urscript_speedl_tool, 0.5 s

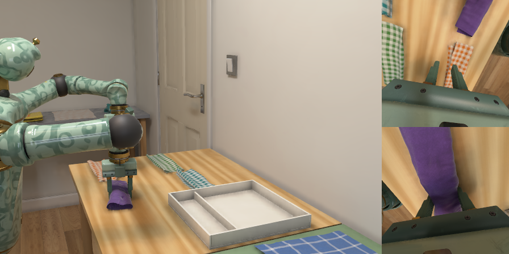R -240 507 1272, -1 100 0, 97 1 24, 53. L -276 398 1527, 3 99 -10, -92 -1 -40, 30. Base. Camera 521, 0 21 98, 100 1 0

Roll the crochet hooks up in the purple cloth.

speedl(in_tool([-0.001, 0.000, 0.000, -0.01, 0.00, 0.00]), a=5) # right
rq_move(150) # right
speedl(in_tool([0.000, 0.000, 0.000, 0.00, 0.00, 0.00]), a=5) # left
rq_move(185) # left
set_base([0.000, 0.000, 0.000])
